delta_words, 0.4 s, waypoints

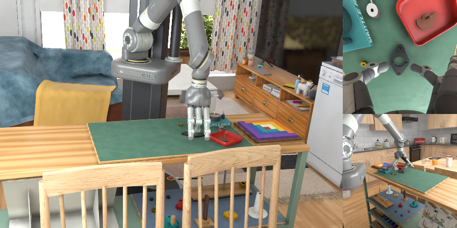R 132 614 1514, 0 100 0, 6 0 -100, 54, tips 0 -40 163, 30 124 157, 0 37 165, -30 122 159. Base. Camera 1494, 2 35 94, 100 -6 0

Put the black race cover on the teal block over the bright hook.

R down 4 open 1t500500500i500500500m500501500r500504496 B500500500
